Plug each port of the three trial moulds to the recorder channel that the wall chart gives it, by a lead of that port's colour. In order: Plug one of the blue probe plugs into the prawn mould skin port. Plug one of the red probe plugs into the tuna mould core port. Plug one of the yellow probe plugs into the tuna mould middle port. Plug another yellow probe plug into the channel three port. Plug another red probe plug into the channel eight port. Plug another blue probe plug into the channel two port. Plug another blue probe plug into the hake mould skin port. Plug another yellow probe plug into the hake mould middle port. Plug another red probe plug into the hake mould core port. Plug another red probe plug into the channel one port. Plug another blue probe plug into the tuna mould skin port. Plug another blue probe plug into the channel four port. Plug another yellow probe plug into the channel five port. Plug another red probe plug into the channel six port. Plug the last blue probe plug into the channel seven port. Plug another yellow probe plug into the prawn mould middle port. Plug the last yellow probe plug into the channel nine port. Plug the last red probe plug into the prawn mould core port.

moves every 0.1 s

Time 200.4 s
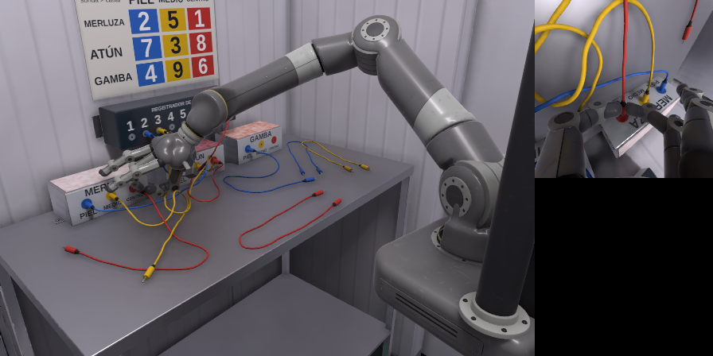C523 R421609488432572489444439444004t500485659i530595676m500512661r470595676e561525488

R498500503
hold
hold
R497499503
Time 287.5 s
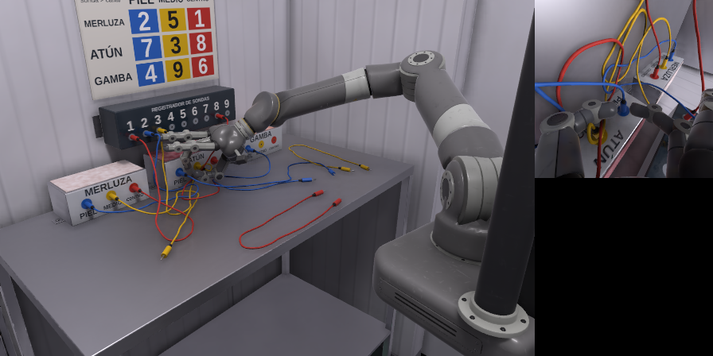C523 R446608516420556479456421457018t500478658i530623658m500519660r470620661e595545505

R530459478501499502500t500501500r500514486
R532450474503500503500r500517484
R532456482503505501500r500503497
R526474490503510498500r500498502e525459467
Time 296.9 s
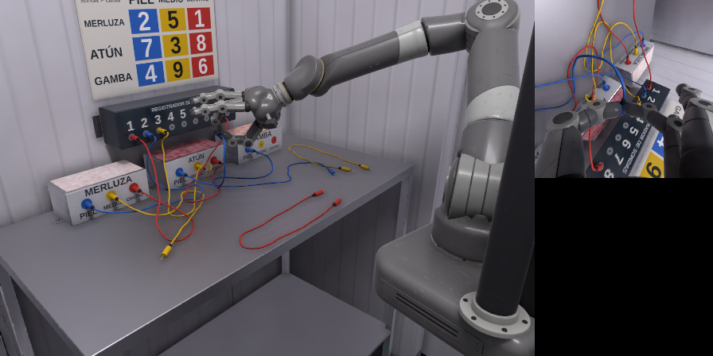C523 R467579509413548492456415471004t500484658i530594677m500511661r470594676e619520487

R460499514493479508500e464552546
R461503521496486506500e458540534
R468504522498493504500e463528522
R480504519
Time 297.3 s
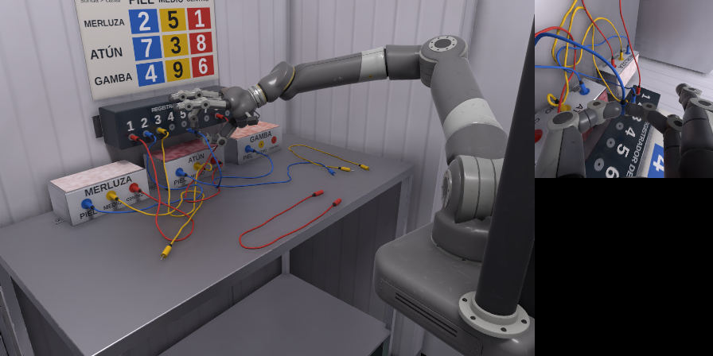C523 R451579516413539469471410469004t500484658i530595677m500511661r470594676e602538502

R488503514
R493501507500500500500m500476483
R496501503t500514491m500478485
R497500501t500511493i500498500m500483489r500497501
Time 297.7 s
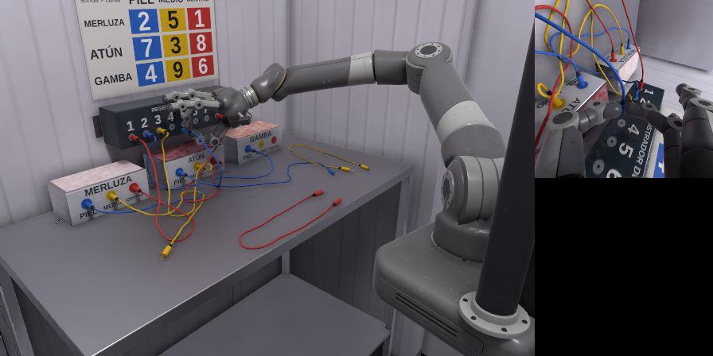C523 R447580520414539468471410469004t500484658i530594677m500511661r470594676e597541503

Rt500508495m500487493
Rr500499501
Ri500501500r500501500
hold
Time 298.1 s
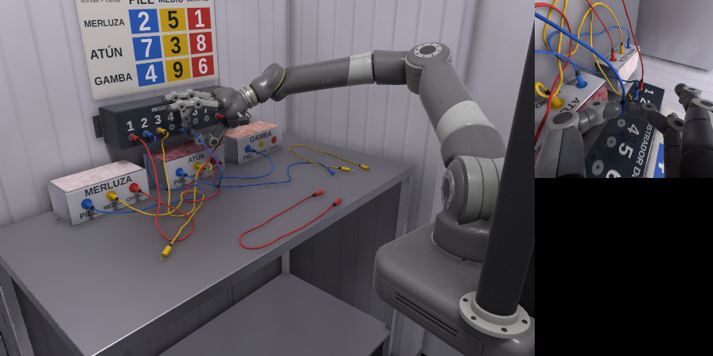C523 R446580520413539468471410469004t500484658i530592677m500511661r470593677e596541503

R500500500
R498500502
R494500506500499501500
R491500509
R490501511501499501500
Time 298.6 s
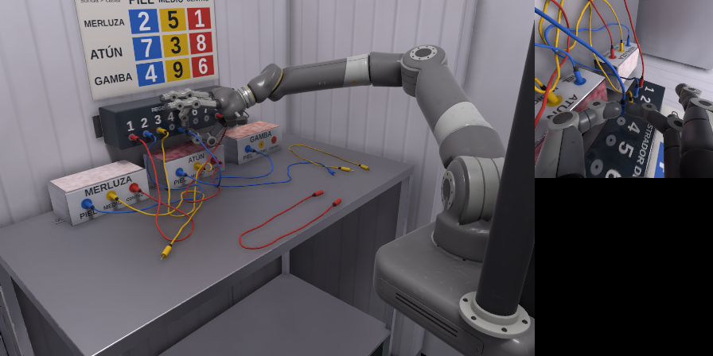C523 R444580522413538468472409469004t500484658i530594677m500511661r470593677e593543504

R491500510501498501500
R493500508
R495500505
R497500503
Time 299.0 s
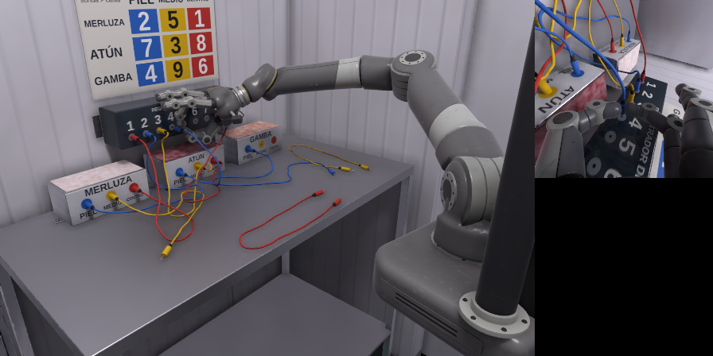C523 R441580525414538466473409467004t500484658i530594677m500511661r470593677e589545505

R497500503
R497500503
R497500503
Rt500509495i500501499m500486492r500501499
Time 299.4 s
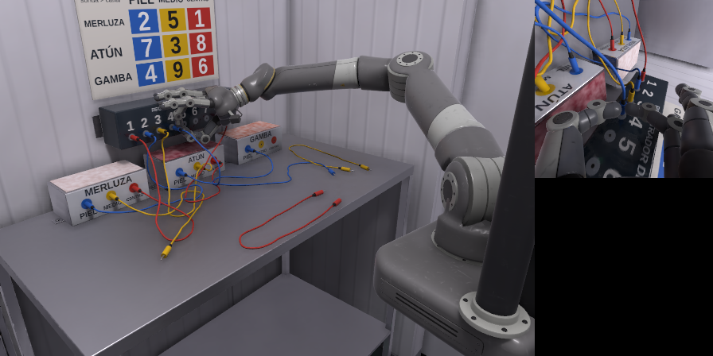C523 R440580526414538466473409467004t500484658i530594677m500511661r470593677e587546505

Rt500510494m500483490
Rt500512493m500481488
Rt500514492m500479486r500501500
R499500502t500516490m500475483
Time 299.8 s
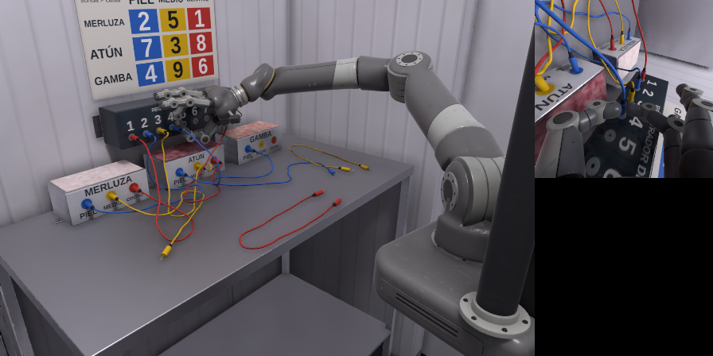C523 R440580527414538466473409468004t500484658i530594676m500511661r470595676e587546505

R497500504t500516489m500474482
R495500506
R494500506
R495499507
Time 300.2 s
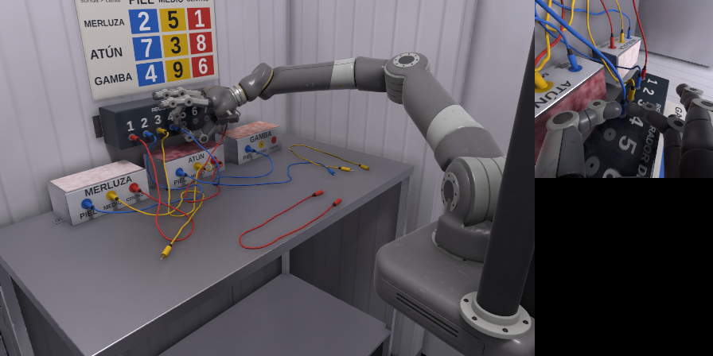C523 R438580528414538466473409468004t500484658i530595676m500511661r470595676e585546505

R494500507
R494500508
R495500506
R495500507
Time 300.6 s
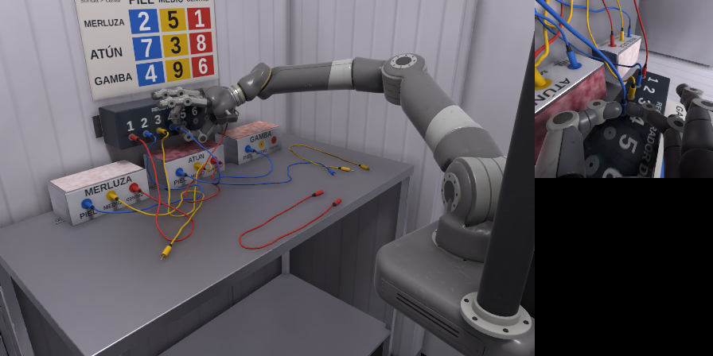C523 R437580529414538466473409468004t500484658i530595676m500511661r470595676e583547505

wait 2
R496500505
hold
R497500504t500510494m500483490
R499500501t500502499m500497499
R500500499t500499500m500501500
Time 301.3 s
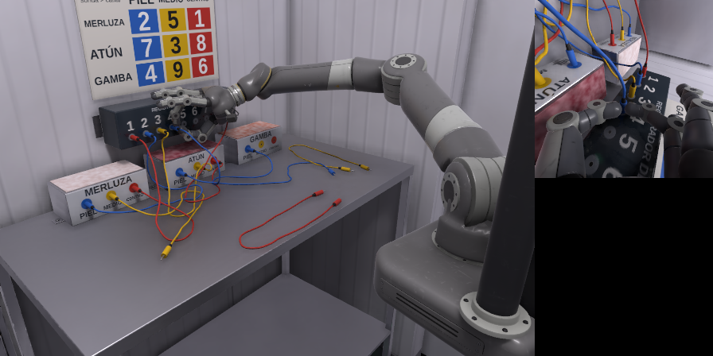C523 R437580529414538466473409467004t500484658i530595676m500511661r470595676e584547505

Rt500497500m500503500
Rt500495500m500504500
Rt500493500i500506497m500508500r500505497
R503498499t500497500i500517491m500506499r500516491
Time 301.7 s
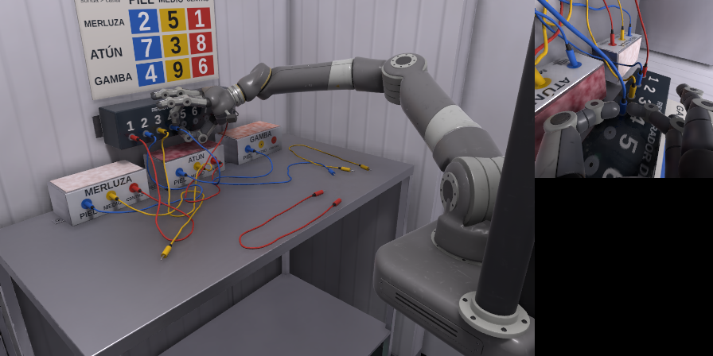C523 R437580529414538467473409467012t500480658i530595676m500516661r470595676e584547505

R511495496501500499500i500520489r500520488
R518490490503500497500i500519488m500501499r500519488
R523484480506500494500i500514490r500512492
R519483474510500491500i500510492r500509494
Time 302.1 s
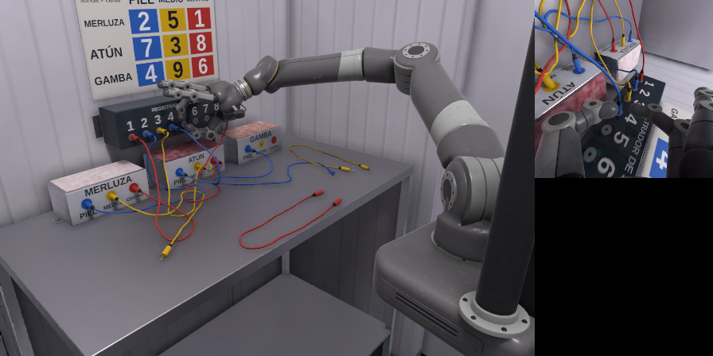C523 R443577526415541468471411465017t500479658i530616664m500519660r470615664e591538502

R509485475514501487500r500507495e500450471
R497489479516501483500
R488492483517501482500i500502498r500502498
R483493486518501482500i500502498
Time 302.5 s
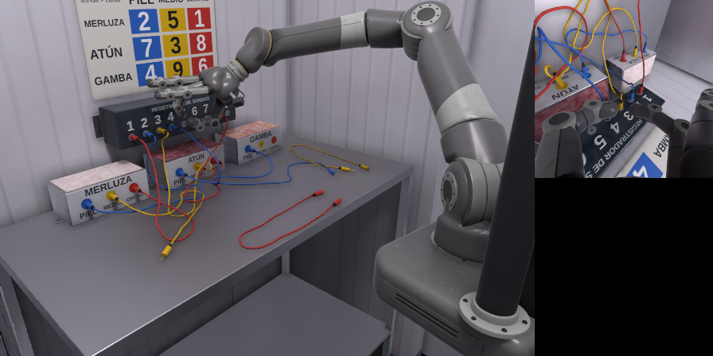C523 R445572515426566483452432445017t500479658i530623659m500519660r470623658e586517488

R481494488519501482500
R480494488519502482500r500503497
R480495488519502483500i500503497
R480496489518502483500
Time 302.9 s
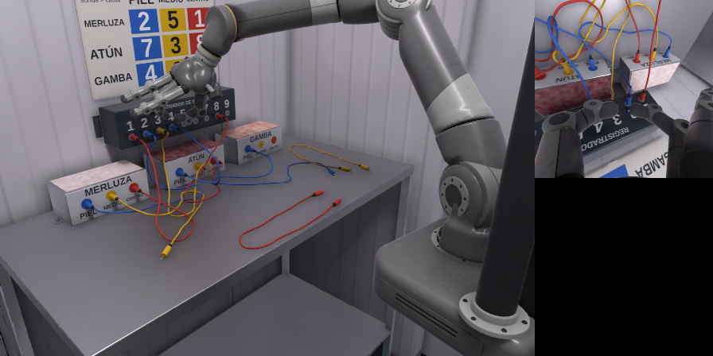C523 R438570511443582503439459432017t500479658i530622659m500519660r470622659e567506471

R479499490518502483500e455502477
R477503492518502484500e455510484
R481512498513502489500
R485519504507501494500
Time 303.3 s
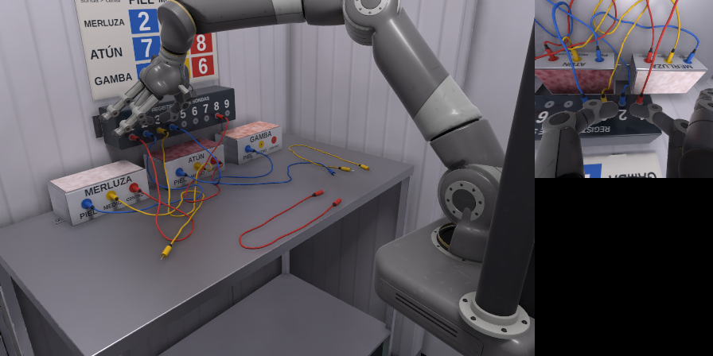C523 R429572507464589527431494427017t500479658i530622659m500519660r470622659e550508463

R492521507
R495519505
R497513502
R499508501
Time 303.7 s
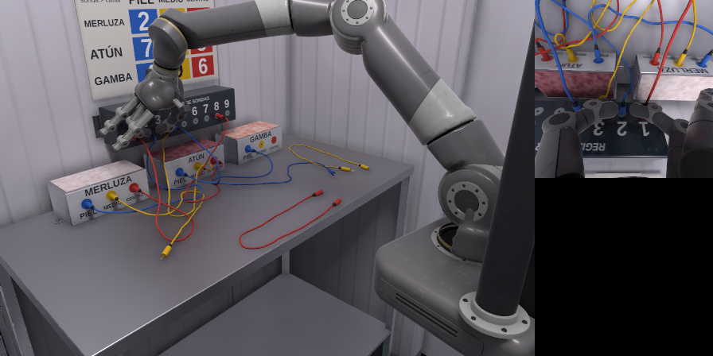C523 R426579510466589530431497428017t500479658i530622659m500519660r470622659e545512464

R500504501
hold
R500501500
hold
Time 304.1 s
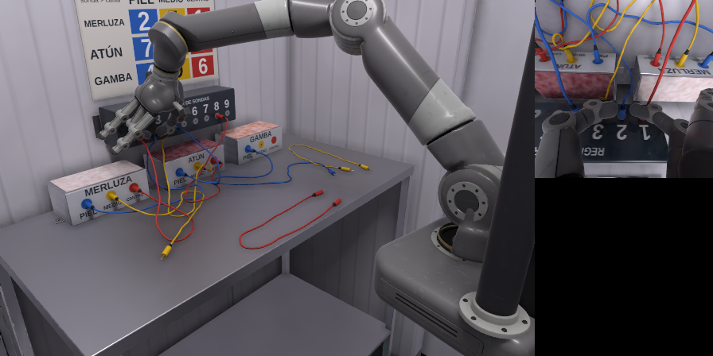C523 R426580510465589530431497428017t500479658i530622659m500519660r470622659e545512464

hold
hold
Rt500505500i500502498m500495500r500503497
R500499500
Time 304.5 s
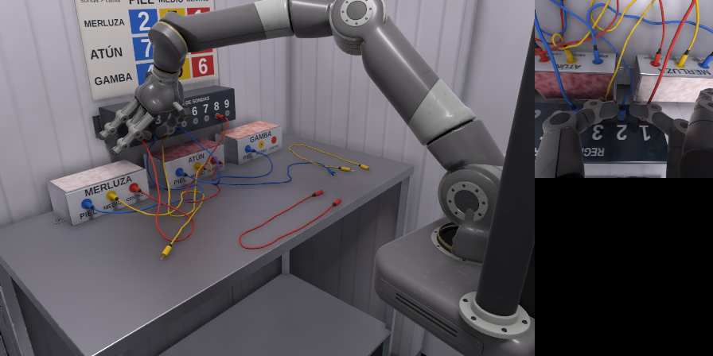C523 R426581510466589530431497428016t500480658i530622659m500518660r470622659e545512464

Rt500505500m500495500
Rt500504500i500503497m500495500r500503497
Rt500504500m500495500
Rt500499500m500495500
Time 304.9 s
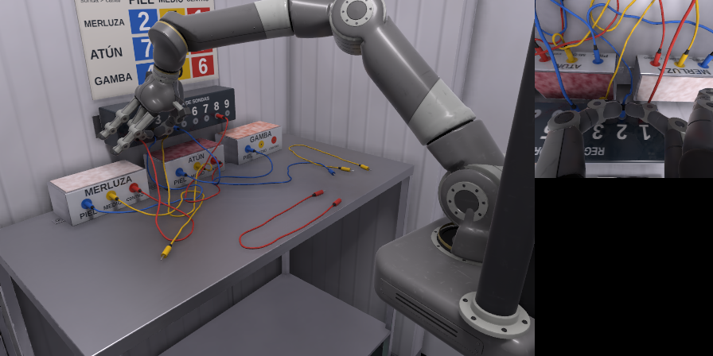C523 R426580510465589530431497428003t500485658i530621660m500511660r470621660e545512464

Rm500495500
R500500500t500501498m500498498
Rt500505498i500502499m500495497r500501499
Rt500505498i500500499m500496497
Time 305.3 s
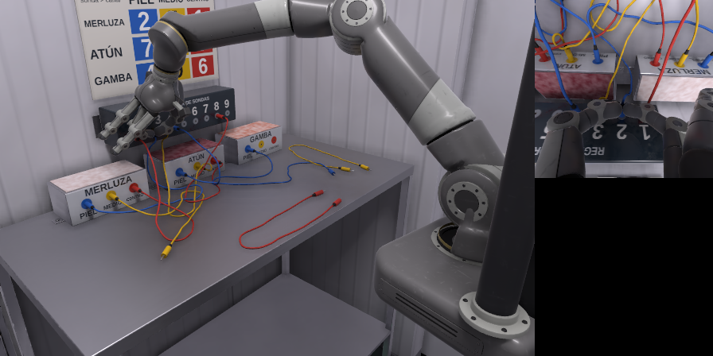C523 R426580510465589530431497428000t500486657i530621660m500508659r470620661e545512464

Ri500499500r500500499
Ri500496503m500496498r500500499
Rt500504498i500496504m500495497r500500499
Ri500495504m500494497r500501499
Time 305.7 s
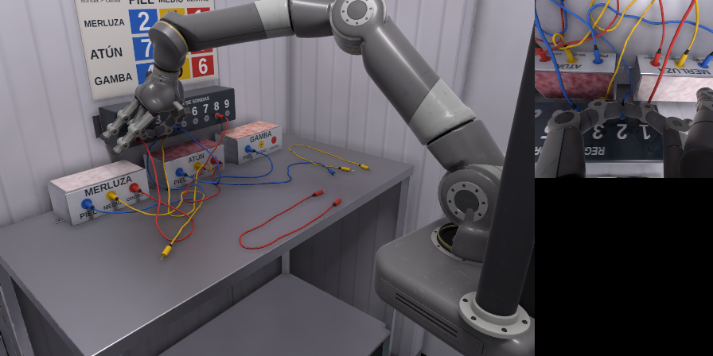C523 R426580510465589530431497428000t500486657i530618663m500508659r470614666e545512464

R499500501t500505498i500493505
R498500503i500496503m500493496r500503498
R497500504t500506497i500495503m500492495r500502498
R496501505
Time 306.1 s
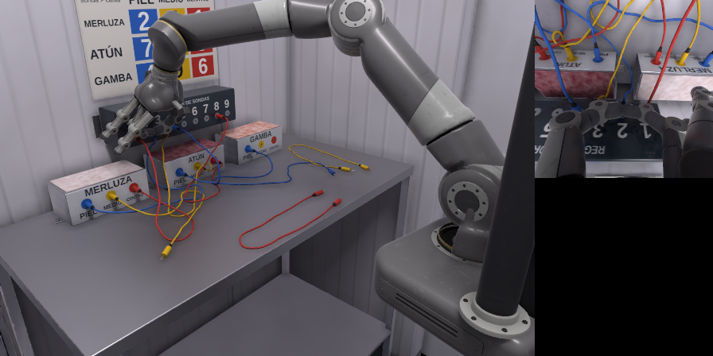C523 R425580511465589530431497428000t500488657i530611667m500506658r470613666e545513464

R496501504m500493497
R497501503t500505498r500504497
R497502503m500492497
R497502503t500506498m500492496
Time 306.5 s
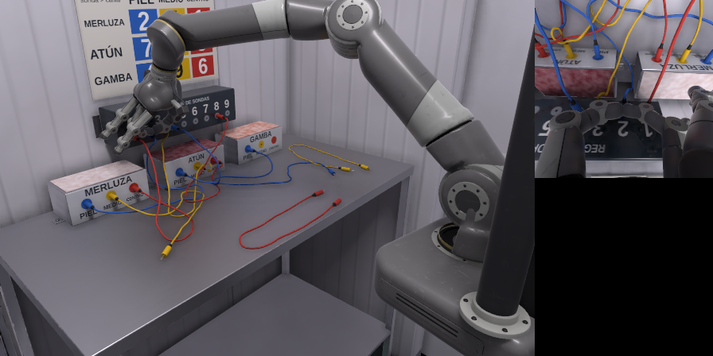C523 R424580512465589530431497428000t500488656i530609668m500506658r470613667e543514465

Rm500491495
Rt500505498m500493497
Rt500503499i500501500m500497499
Rt500502500i500503498m500498500r500504497
Ri500504497r500505496
R499501500t500501500i500505497m500499500r500505496
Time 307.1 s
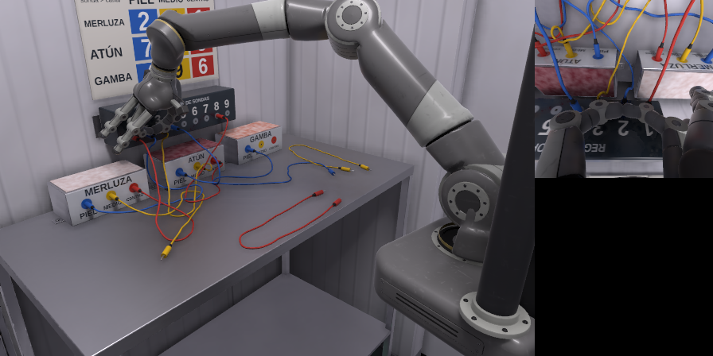C523 R424580512465589530431497428000t500488657i530612667m500506658r470616665e543514465

R500499499t500497500i500508495m500504501r500505496
R505496495t500493501i500510493m500510502r500508493
R511493489498500502500t500492501i500508493m500511502r500505496
R518490485493500506500r500505496
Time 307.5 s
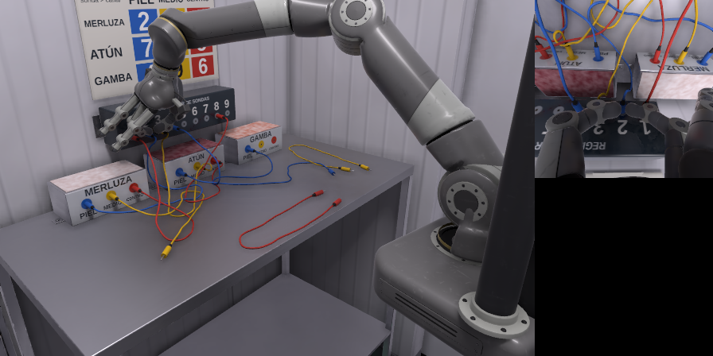C523 R426578510464589529431496428009t500483658i530622660m500514660r470621660e546511464

R525488484487499511500e542475499
R526488485482499515500e547476498
R523490486480499517500r500502498e545483502
R517496491480499518500e541494512
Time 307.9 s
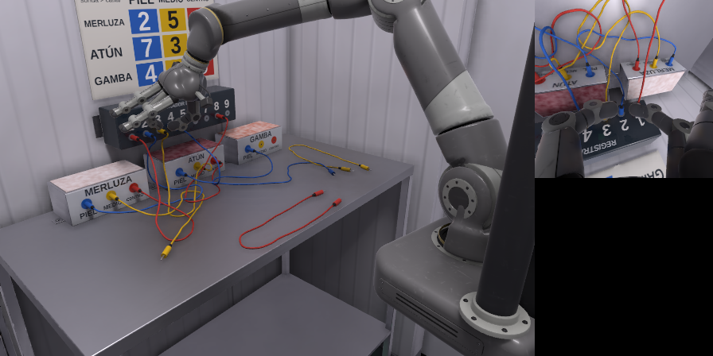C523 R435574503450586511434470431016t500479658i530625657m500518660r470623659e565502464

R511501496480499518500r500503497
R507505499480499518500
R505507501480499518500
R503507502480499519500
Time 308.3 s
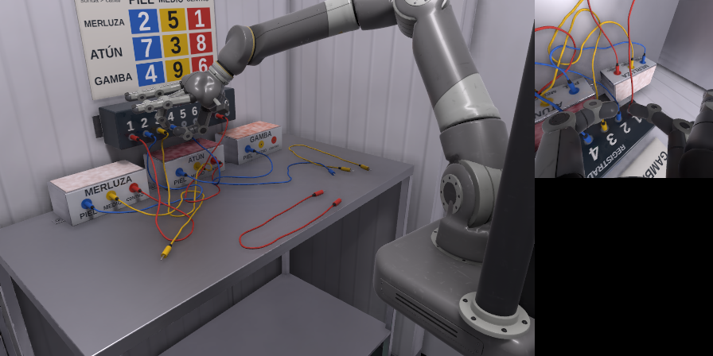C523 R440575501428567485449433446016t500479658i530625657m500518661r470622659e580508478

R502507503481499519500
R497507509483500517500e523551544
R487508517486500514500e506552538
R480508521491499510500e491544528
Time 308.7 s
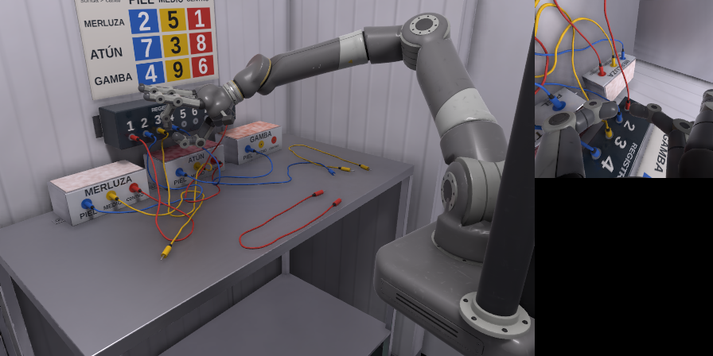C523 R439577503416546472465413464016t500479658i530625657m500518661r470622659e589527496

R479507520
R482505514
R483504507
R485504503t500501499
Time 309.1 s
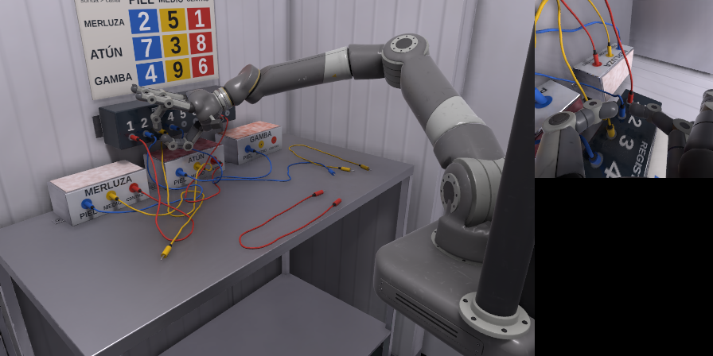C523 R429580510413539468471409469016t500479658i530625657m500518661r470622659e580536500

R488504501
R493503500
R497501499
R499500499
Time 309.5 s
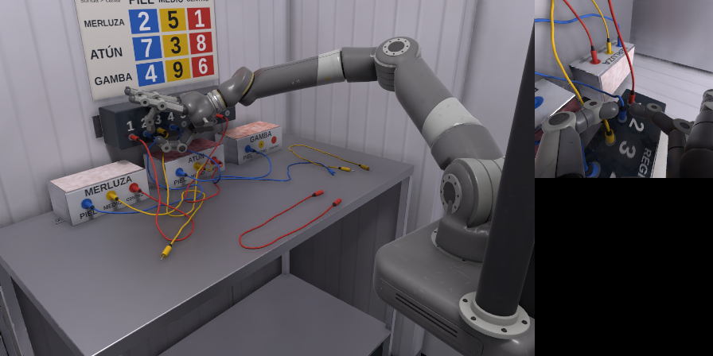C523 R425581510413539469471410469016t500479657i530625657m500518661r470622659e577537500

R499500500
hold
hold
Rt500500501
Rt500505501m500494500r500503498
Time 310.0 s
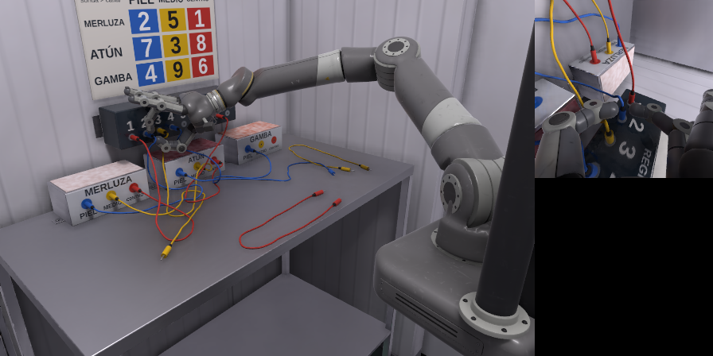C523 R425581510413539469471410469016t500480658i530625657m500518661r470622659e577537500

Rt500505500
Rt500505500
R500500499499500500500t500504500m500494500
Rt500504500m500494500
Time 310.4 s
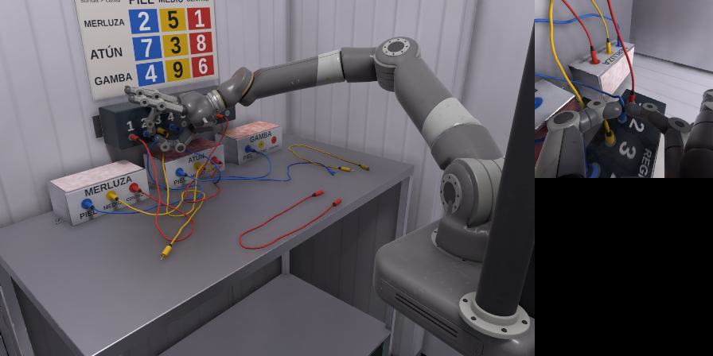C523 R425581510413539469471409470004t500485658i530625657m500511661r470624657e577537500

Rt500498500m500494500
Rt500503498i500499501m500494497r500499501
Rt500510494i500495505m500485490r500494505
R499500501t500516490i500493506m500477483r500493506
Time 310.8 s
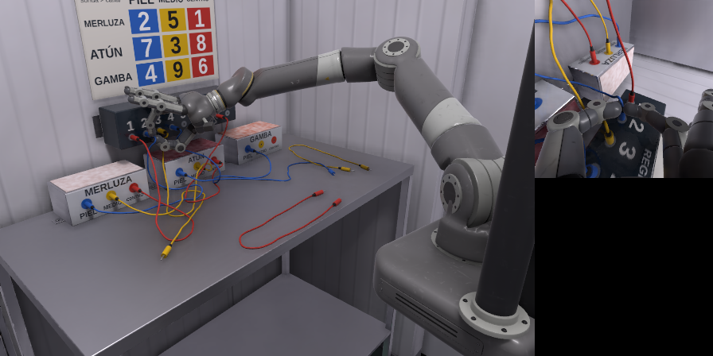C523 R425581510413539468471409470002t500485658i530623659m500509661r470622659e577537500

R498500503t500517489i500492506m500475481r500492506
R497500505t500517489i500491507r500492506
R497500506i500494505m500475482r500492506
R496499508501501501500i500497502r500492505
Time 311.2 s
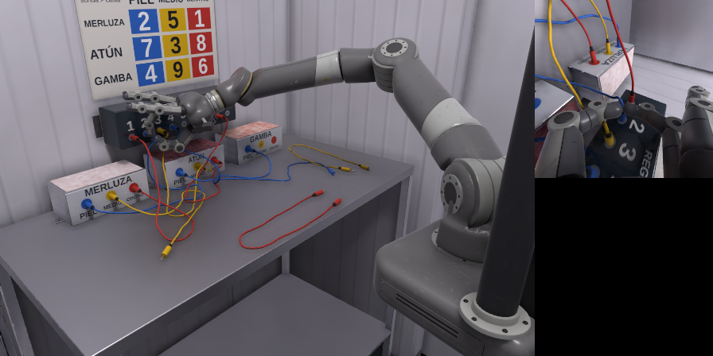C523 R424581510414539468471409470000t500485658i530610669m500509661r470612667e576538500

R495499509i500499501r500492505
Ri500498501r500492505
R496499509i500497502r500492505
Rr500492505
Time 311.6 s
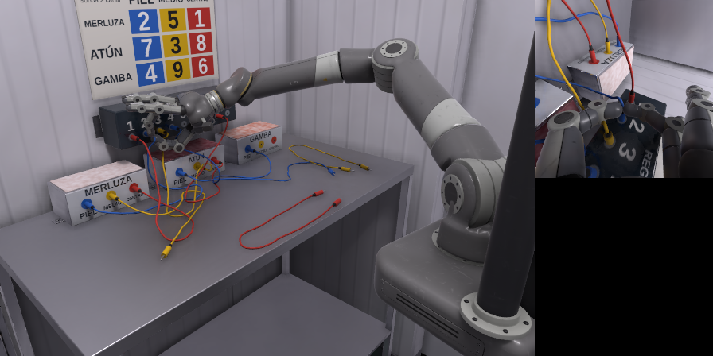C523 R424581510413539468471409470000t500486658i530607671m500509660r470603673e576538500

Ri500497502r500492504
hold
Ri500499500
Rr500498501
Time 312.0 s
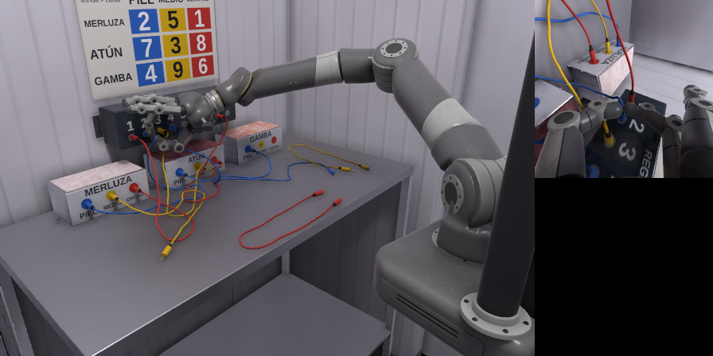C523 R424581510413539468471409470000t500486658i530604672m500509660r470596676e576538500

R496499511i500499500
Ri500496502
R496500512
R496500513i500495502
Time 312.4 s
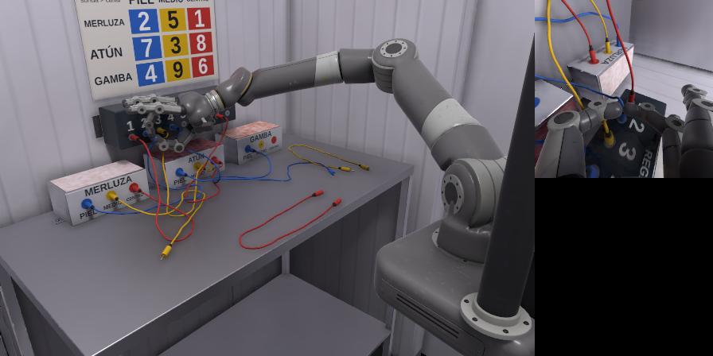C523 R424581510413538468471409470000t500486658i530602673m500509660r470595676e575538500

hold
R495499513i500496502
Ri500496502
hold
hold
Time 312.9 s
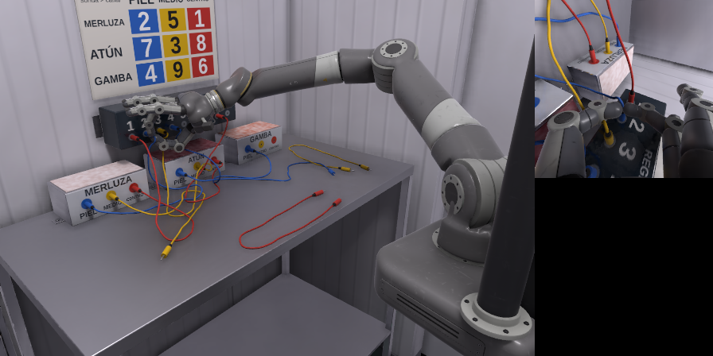C523 R424581510414538468471409470000t500486658i530596676m500509660r470595676e575539500

R496500508
R498500503
R499500501
R500500501
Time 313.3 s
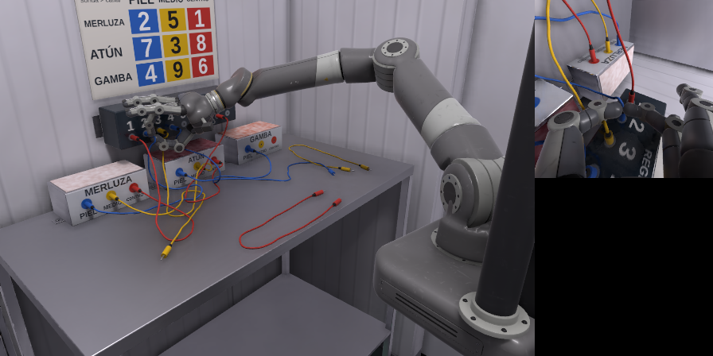C523 R424581510413538469471409470000t500486658i530595676m500509660r470595676e576538500

R501500500
R502500500
R501499499t500515491i500499500m500477484r500499500
Rt500516490m500476483
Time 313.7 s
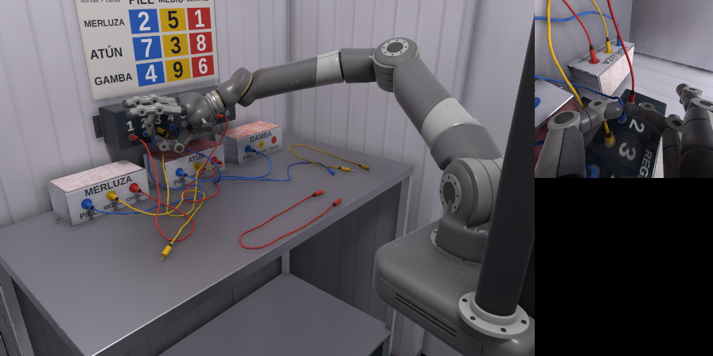C523 R424581510413538469471409469000t500486658i530594677m500509661r470594677e577538500

Rm500475482
R502499500t500517490
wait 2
Ri500501500r500501500
R501500499t500511492i500508496m500482487r500509496
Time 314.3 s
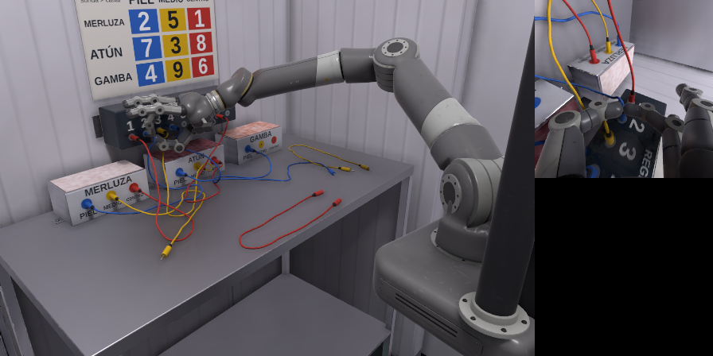C523 R424581510413538469471409469000t500486658i530594676m500509661r470594676e577538500

Rt500501497i500517491m500497495r500517491
Rt500494500i500522487m500508499r500521487
Rt500493500i500520487m500510499r500519487
Rt500493500i500515488m500510500r500515489
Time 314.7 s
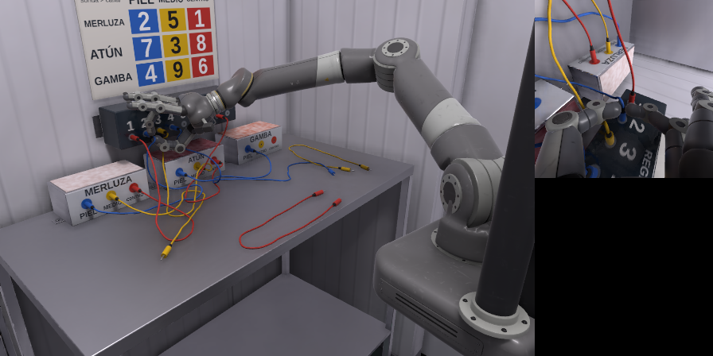C523 R425581510413538469471409469009t500482658i530616664m500514660r470615665e577538500

Rt500494500m500505501r500510492
hold
Rm500499500
Rr500503497
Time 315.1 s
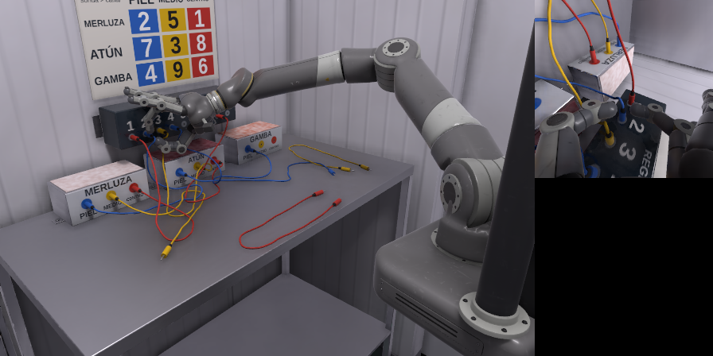C523 R425581510413538469471409469019t500477658i530624657m500519660r470622659e577538500

hold
Rt500501500
R501500499
R511498493
R523496485t500502500r500503497
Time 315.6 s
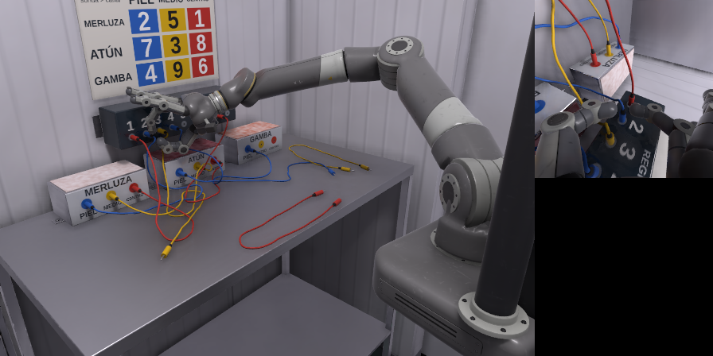C523 R428581508413538469471409469018t500478658i530624657m500519660r470623659e579537500

R535494473
R538492463500499500500
R533486460502494498500
R525482462505488495500
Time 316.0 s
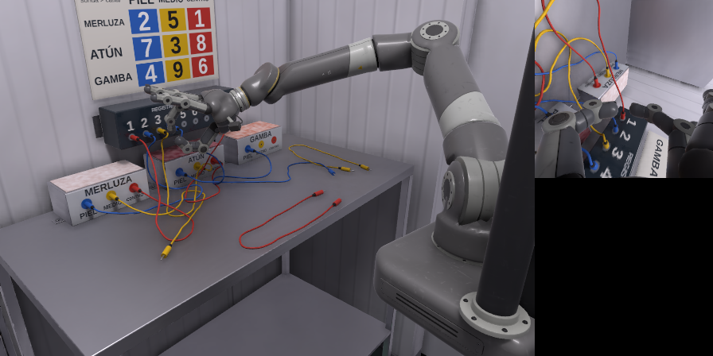C523 R443576493415540466471411465017t500479658i530624657m500519660r470622659e596529497

R513491466508481493500
R504502469510475492500
R499509472512473492500
R498511473514474493500
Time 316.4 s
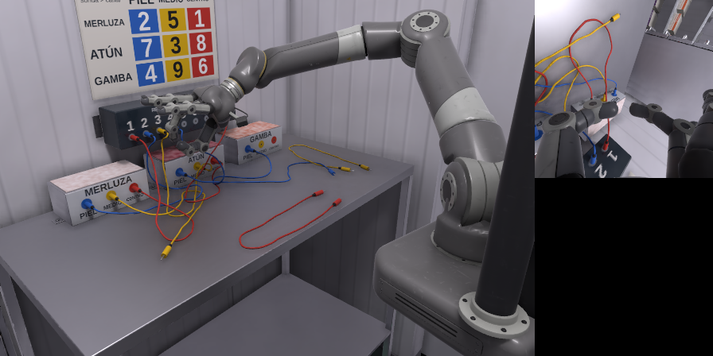C523 R447578480435556448479421442017t500479658i530624657m500519660r470622659e588523493

R498511472515474495500
R497512472515474496500
R497512472515474497500
R498512472515474499500
